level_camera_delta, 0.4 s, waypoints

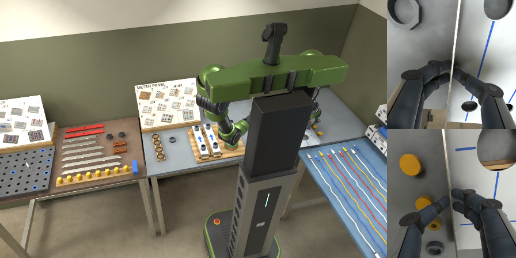R 782 1379 1498, 0 100 0, -98 0 -19, 0, tips 0 -9 146, 12 8 147, -12 8 146. L 471 1380 1437, -1 100 0, 98 1 19, 0, tips 0 7 144, 12 -7 146, -12 -7 146. Base. Camera 1423, -1 68 73, 100 2 0

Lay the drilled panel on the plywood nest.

R500486499500500500499t500534477i500473485m500476486 L501485500500500500501t500471480i500524486m500524486 B500500500
